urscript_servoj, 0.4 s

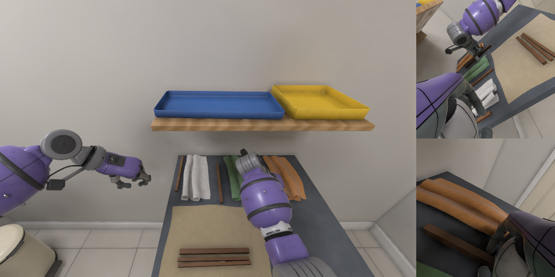R joints 59 -2 -9 71 -36 -97 95, 589 -233 -4, 17 0 -99, 3 -100 1, 12, tips 17 28 106, 17 67 108, 7 44 74, -10 40 66. L joints 72 60 -45 100 96 -66 -58, 504 227 127, 17 0 -99, -16 99 -3, 10, tips 18 -29 107, 18 -65 108, 6 -43 75, -10 -40 66. Torso joints 405. Base. Head 0 36. Camera 183 0 541, 81 0 -58, 0 -100 0
servoj([1.0277, -0.0383, -0.1634, 1.2478, -0.6235, -1.6850, 1.6565]) # right
rq_move(222) # right
set_thumb([0.017, 0.028, 0.106]) # right
set_index([0.017, 0.067, 0.108]) # right
set_middle([0.007, 0.044, 0.074]) # right
set_ring([-0.010, 0.040, 0.066]) # right
servoj([1.2555, 1.0496, -0.7800, 1.7439, 1.6702, -1.1440, -1.0149]) # left
rq_move(229) # left
set_thumb([0.018, -0.029, 0.107]) # left
set_index([0.018, -0.065, 0.108]) # left
set_middle([0.006, -0.043, 0.075]) # left
set_ring([-0.010, -0.040, 0.066]) # left
set_torso([0.405])
set_base([0.000, 0.000, 0.0000])
set_head([0.0024, 0.6220])

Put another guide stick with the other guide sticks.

servoj([1.0270, -0.0381, -0.1635, 1.2490, -0.6235, -1.6849, 1.6566]) # right
rq_move(242) # right
set_thumb([0.017, 0.033, 0.106]) # right
set_index([0.017, 0.062, 0.108]) # right
set_ring([-0.010, 0.040, 0.065]) # right
set_index([0.017, -0.065, 0.108]) # left
set_head([0.0045, 0.6224])
